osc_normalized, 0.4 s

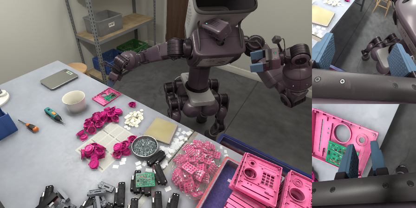R 213 -666 63, -1 -48 -88, -95 27 -13, 24. L 567 41 359, -45 -82 -37, -89 45 9, 94. Camera 1319 -506 806, -75 9 -65, 13 99 -1

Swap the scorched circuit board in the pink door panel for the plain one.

[-0.003, -0.023, -0.056, 0.154, 0.029, -0.411, 0.48, 0.000, 0.000, 0.000, 0.000, 0.000, 0.000, -1.00]
